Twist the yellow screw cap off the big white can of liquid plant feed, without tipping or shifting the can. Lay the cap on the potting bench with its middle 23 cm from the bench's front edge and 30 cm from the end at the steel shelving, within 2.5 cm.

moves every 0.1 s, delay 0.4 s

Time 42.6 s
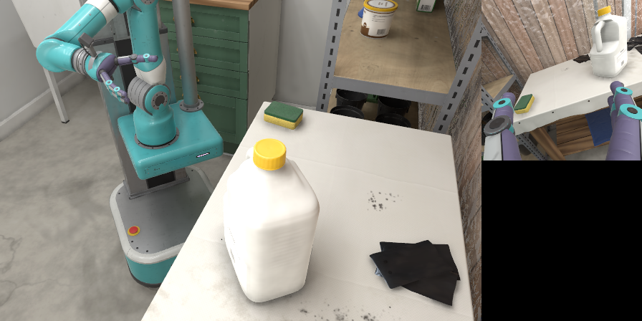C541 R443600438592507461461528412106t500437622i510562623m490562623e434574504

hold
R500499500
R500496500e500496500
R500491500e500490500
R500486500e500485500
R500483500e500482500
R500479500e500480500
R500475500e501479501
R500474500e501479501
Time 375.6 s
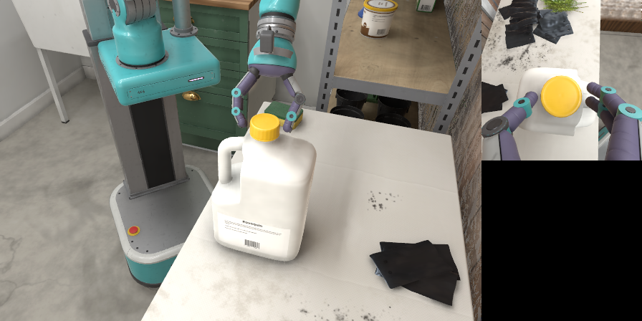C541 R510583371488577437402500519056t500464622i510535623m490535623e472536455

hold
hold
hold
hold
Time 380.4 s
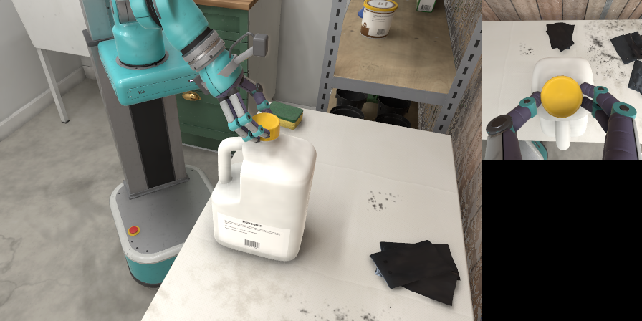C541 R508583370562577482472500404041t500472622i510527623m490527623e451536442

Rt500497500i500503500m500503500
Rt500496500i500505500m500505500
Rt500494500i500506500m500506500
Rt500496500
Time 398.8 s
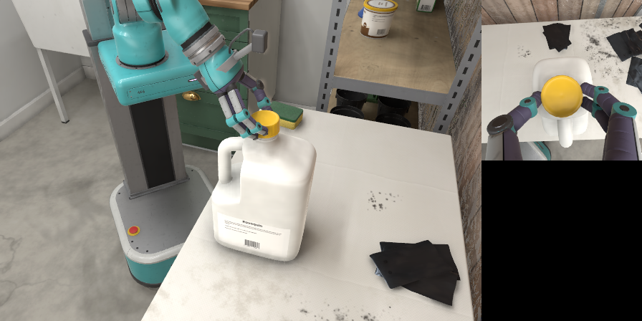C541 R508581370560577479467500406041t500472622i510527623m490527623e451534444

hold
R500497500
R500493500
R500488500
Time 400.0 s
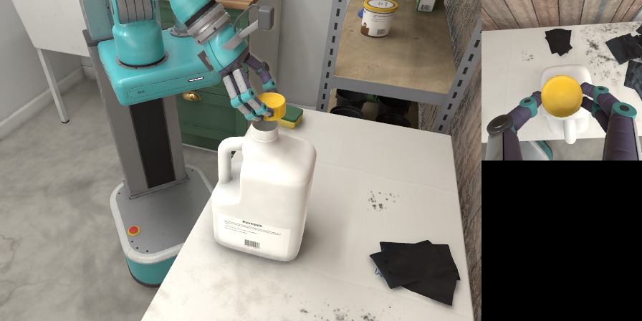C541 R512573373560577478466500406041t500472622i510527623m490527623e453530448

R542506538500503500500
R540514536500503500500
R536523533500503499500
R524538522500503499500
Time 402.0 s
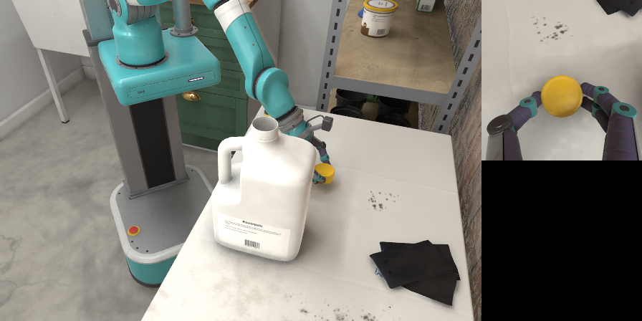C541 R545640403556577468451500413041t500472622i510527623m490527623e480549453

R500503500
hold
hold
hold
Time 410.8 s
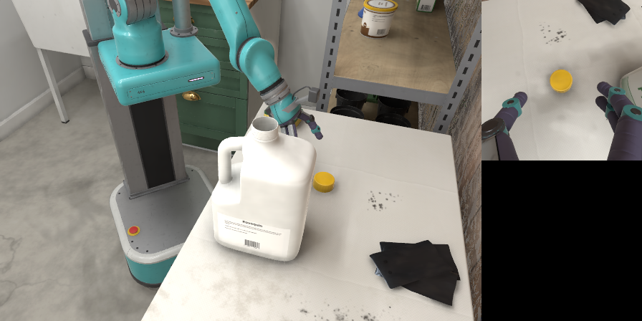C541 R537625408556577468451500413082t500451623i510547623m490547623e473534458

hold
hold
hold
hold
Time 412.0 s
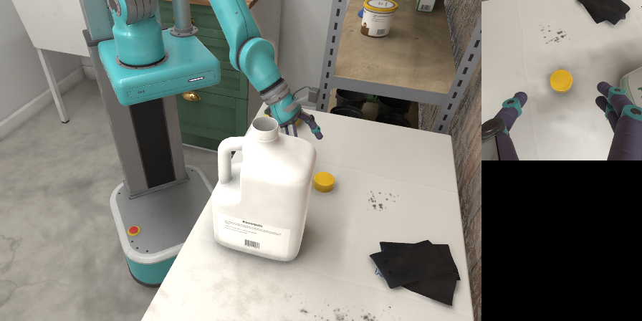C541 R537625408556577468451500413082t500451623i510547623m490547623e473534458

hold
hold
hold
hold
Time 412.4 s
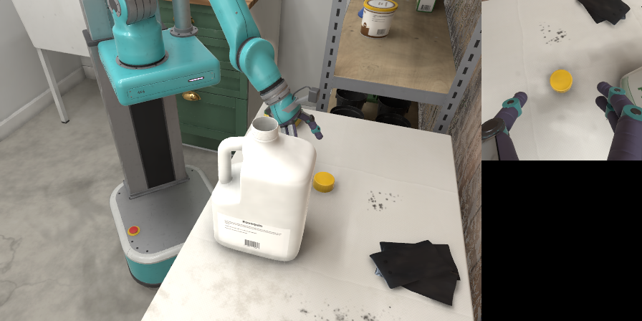C541 R537625408556577468451500413082t500451623i510547623m490547623e473534458

hold
hold
hold
hold
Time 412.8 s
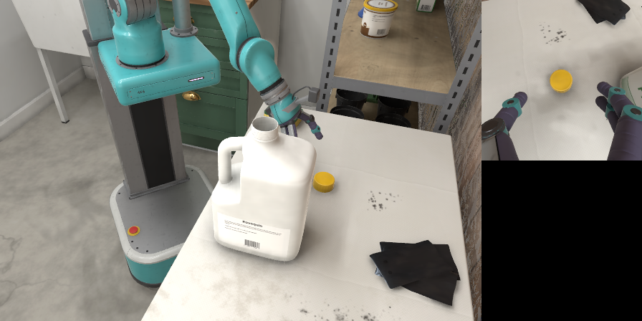C541 R537625408556577468451500413082t500451623i510547623m490547623e473534458

hold
hold
hold
hold
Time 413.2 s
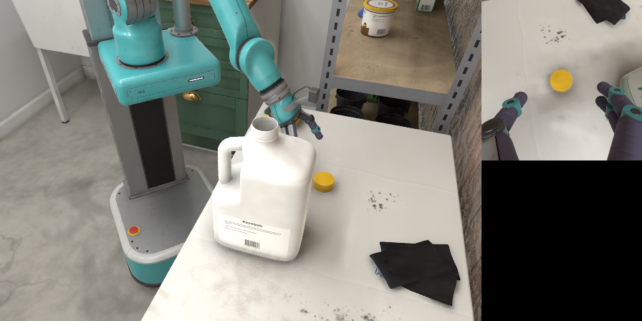C541 R537625408556577468451500413082t500451623i510547623m490547623e473534458

hold
hold
hold
hold
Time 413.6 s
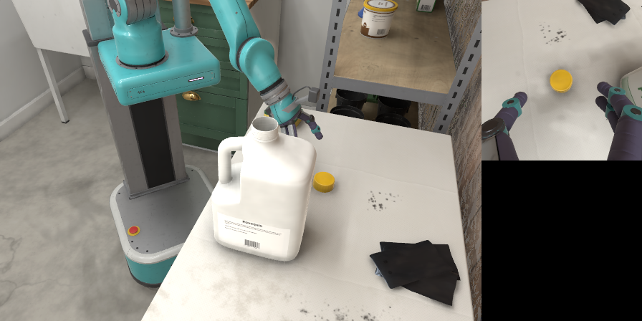C541 R537625408556577468451500413082t500451623i510547623m490547623e473534458

hold
hold
hold
hold
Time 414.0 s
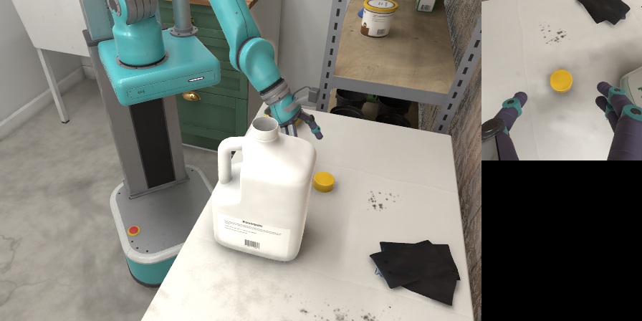C541 R537625408556577468451500413082t500451623i510547623m490547623e473534458

hold
hold
hold
hold
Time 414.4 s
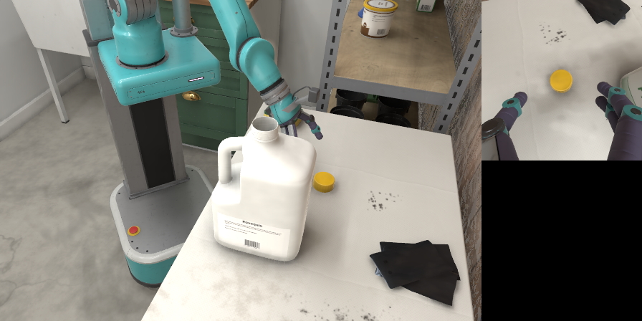C541 R537625408556577468451500413082t500451623i510547623m490547623e473534458

R498500499500504501500t500504500i500496500m500495500
R495500498501507502500
R492500496501511503500i500495500m500495500
R490501495501513504500t500503500i500495500m500495500
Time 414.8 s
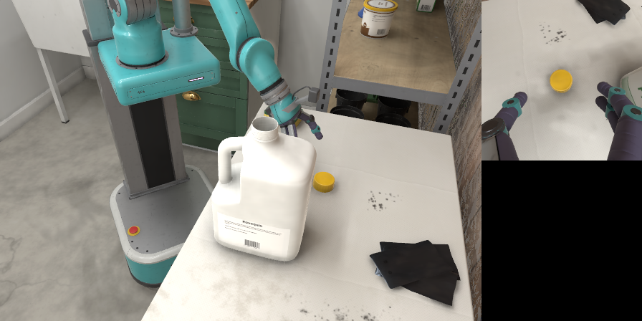C541 R537625408556577468451500413082t500451623i510547623m490547623e473534458

R490502495501515504500i500495500m500495500
R491502495500516504500t500502500i500495500m500495500
R491503495498516504500t500503500i500495500m500495500
R491504495497516503500t500503500i500495500m500495500
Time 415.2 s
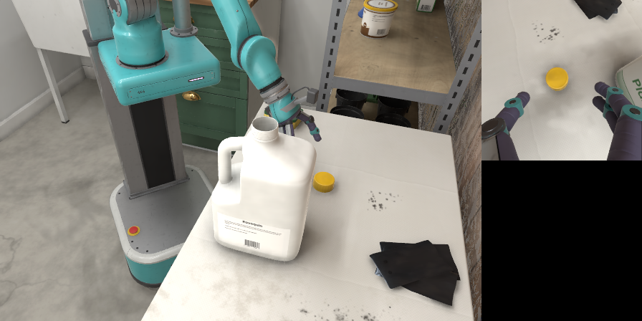C541 R535625406549579463441499419074t500455623i510543623m490543623e474533459

R492504495497515502500t500504500i500495500m500495500
R493504494497515501500t500504500i500495500m500495500
R494505494496516501500t500504500i500495500m500495500
R494506494495516501500t500503500i500495500m500495500
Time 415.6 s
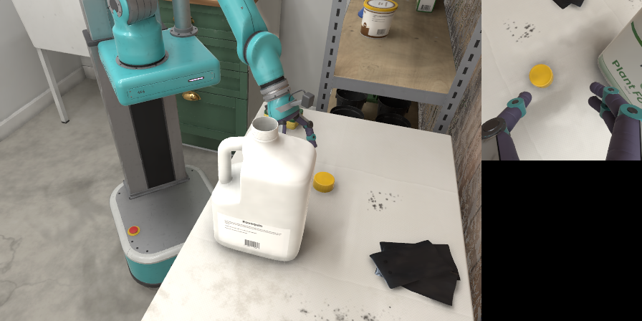C541 R531626404537581454427496432066t500457623i510538623m490538623e475533461

R494506494494515500500t500503500i500495500m500495500
R495506494493514500500t500504500i500495500m500495500
R495507494492514499500t500505500i500495500m500495500
R496508494492514498500t500505500i500495500m500495500
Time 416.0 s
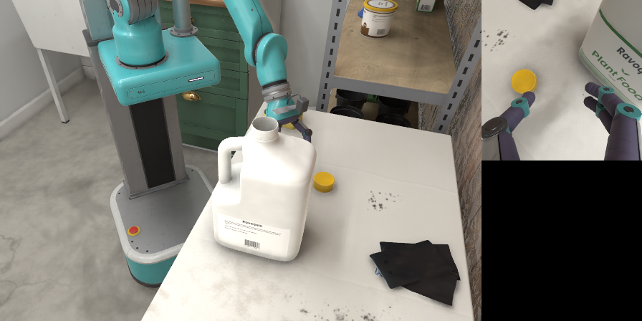C541 R528628402524579444414491450057t500462623i510533623m490532623e478536462

R497507493491513498500t500505500i500495500m500495500
R497507493490512497500t500505500i500495500m500495500
R497508493490512496500t500505500i500495500m500495500
R497508492490511496500t500506500i500495500m500495500
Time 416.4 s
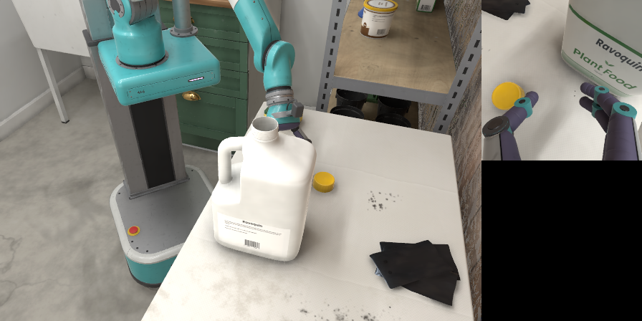C541 R525631399512573433405488471047t500466623i510527623m490527623e483540463

R498508492489510496500t500506500i500495500m500495500
R499508492489509495500t500506500i500495500m500495500
R499506493490508495500t500506500i500495500m500495500
R499505494492506495500t500506500i500495500m500495500
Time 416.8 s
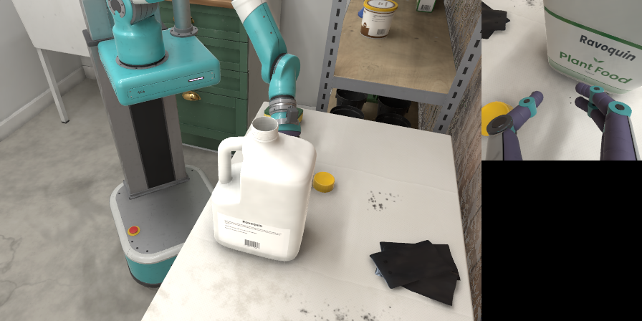C541 R524633396501563422401490490036t500471623i510522623m490521623e487547463

R499504496494504497500t500506500i500495500m500495500
R499502497495503498500t500506500i500494500m500495500
R500501498t500506500i500494500m500495500
Rt500506500i500494500m500495500
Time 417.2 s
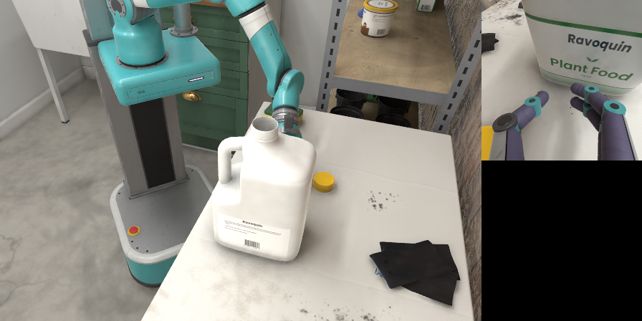C541 R523636392494551414400496504023t500478623i510516623m490516623e491556463

Rt500506500i500494500m500495500
Rt500506500i500494500m500495500
Rt500506500m500495500
Rt500503499i500498499m500499499
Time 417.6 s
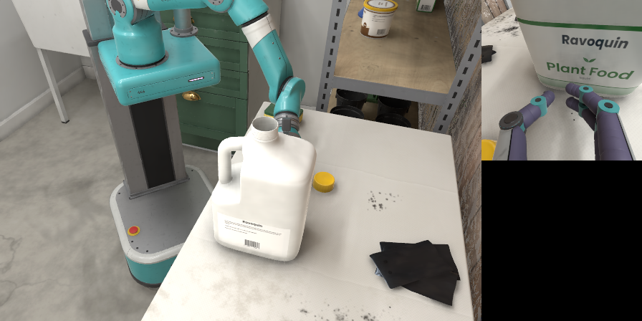C541 R523637391492545411400500509010t500485623i510510623m490510623e492560462

Rt500509496i500492497m500493497
Rt500518490i500485493m500486493
Rt500524484i500480488m500481489
Rt500516490i500487492m500487493
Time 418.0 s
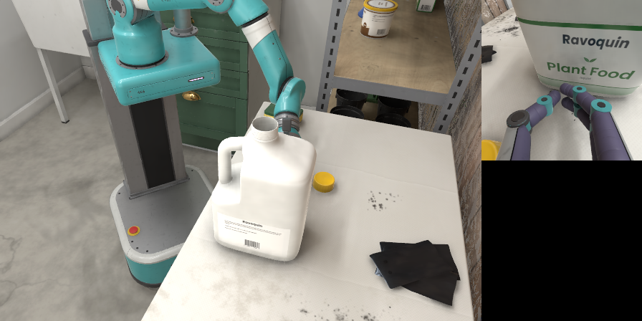C541 R523637391492545411400500509000t500492623i510504624m490505623e492560462

Rt500508495i500494496m500494497
Rt500499501i500502501m500501501
Rt500496502i500504502m500504502
hold
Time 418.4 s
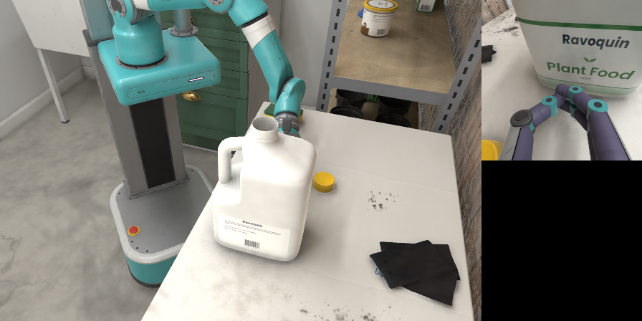C541 R523637391492545411400500509000t500499620i510499622m490500621e492560462

Rt500497501i500502501m500502501
Ri500502501
Rm500502501
Rt500497501i500502501
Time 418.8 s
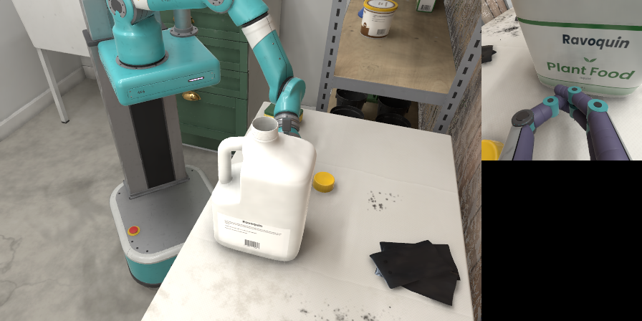C541 R523637391492545411400500509000t500500620i510499621m490500621e492560462

R500500498t500496501i500503501
R499500494m500502501
R499500491t500496501
R500500489t500496501m500503501
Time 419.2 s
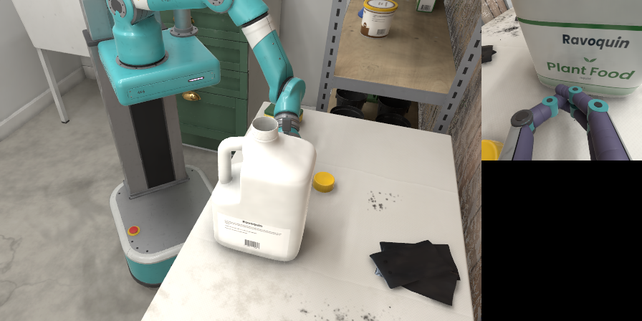C541 R523637391492545411400500509000t500499620i510499622m490501622e492560462

R500500488
R500500489t500496501i500504501
R500500490
R500500490t500496501i500504502
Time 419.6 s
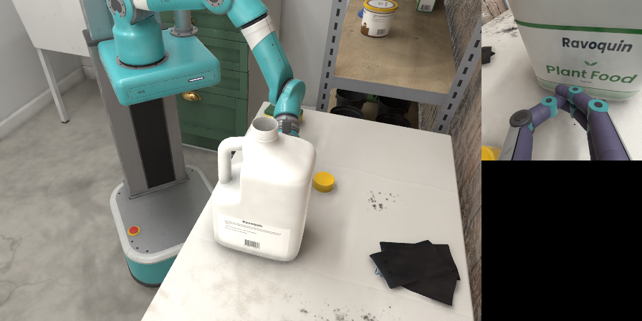C541 R522637389492545411400500509000t500499619i510500622m490501622e492561461

R499499490m500504502
R499499488t500496501i500506503
R499499487t500496501i500507504
R498500486t500496501i500508504
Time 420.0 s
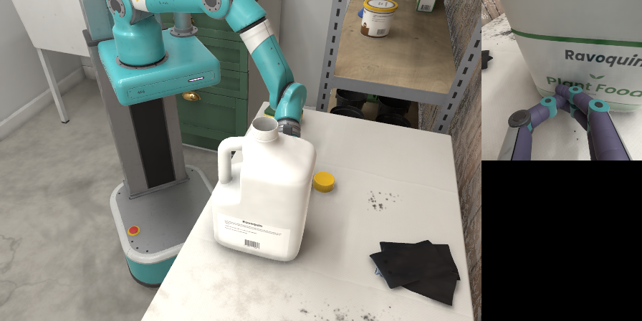C541 R522637384492545411400500509000t500498619i510499621m490501622e491562459

R497500485
R497500486t500497501i500510505m500500499
R497499488
R497499491t500497501i500512506m500499500
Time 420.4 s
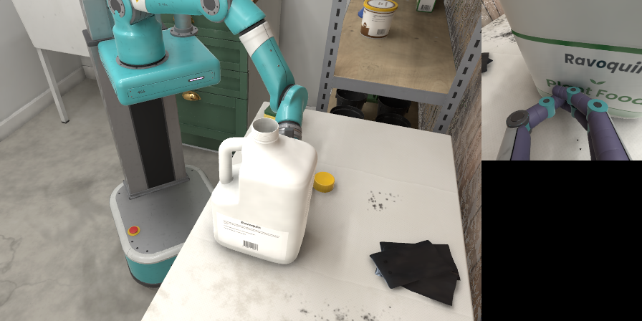C541 R523637381492545411400499509000t500496618i510496619m490503623e490564457

R497499492
Rm500498500
hold
R498500498
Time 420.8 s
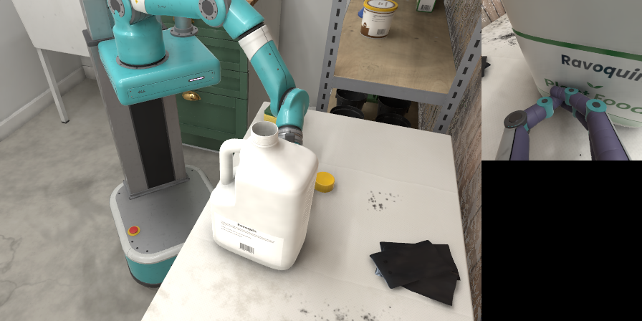C541 R523637378492545411400499509000t500495618i510494618m490504622e489566456

hold
hold
Rm500499499
Rt500491503i500514506m500501501
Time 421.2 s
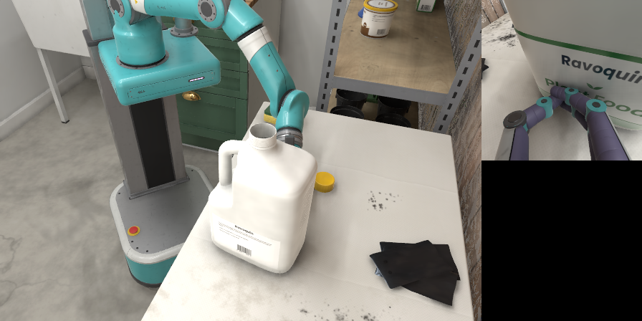C541 R523637377492545411400499509000t500494618i510494618m490502623e489566455

R499500499t500491502
hold
Rt500493501i500512505
Rt500496501i500509504
